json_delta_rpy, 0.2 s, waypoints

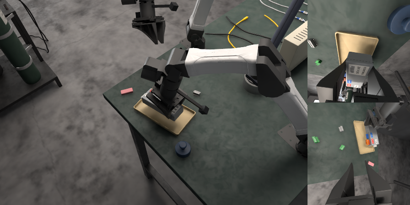R 264 -275 179, 32 53 -79, 81 28 51, 34. L 361 -42 66, 9 -26 -96, 96 29 1, 56. Camera 644 444 873, -24 -55 -80, -85 52 -10

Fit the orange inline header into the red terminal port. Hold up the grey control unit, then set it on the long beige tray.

{"right": {"position": {"x": -0.2, "y": 0.2, "z": -0.1}}, "left": {"position": {"x": 2.5, "y": -2.8, "z": -8.1}, "rotation": {"roll": -0.4, "pitch": 0.3, "yaw": 0.1}, "grip": 0.61}}
